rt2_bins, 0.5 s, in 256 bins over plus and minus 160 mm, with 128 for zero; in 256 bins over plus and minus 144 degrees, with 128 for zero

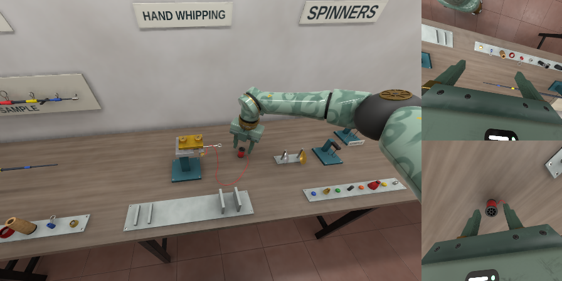R 586 -200 51, 0 1 -100, -61 -79 0, 50. L 374 431 283, 0 0 -100, 0 100 0, 110. Base. Head -8 45. Camera 176 -11 525, 70 -10 -71, -14 -99 0

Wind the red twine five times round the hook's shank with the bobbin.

0 128 128 121 128 128 73 138 128 128 128 128 128 128 0 128 128 128 128 128
